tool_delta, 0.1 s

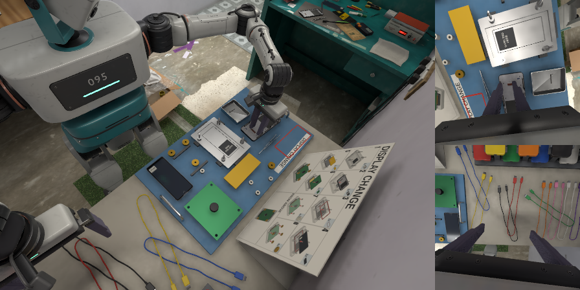R -253 539 49, 0 100 0, -76 0 -65, 128. L 203 687 495, -1 100 0, -65 0 76, 27. Base. Camera 1598, 7 85 52, 100 -8 0

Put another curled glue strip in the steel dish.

L484485501500500500485 B500500500
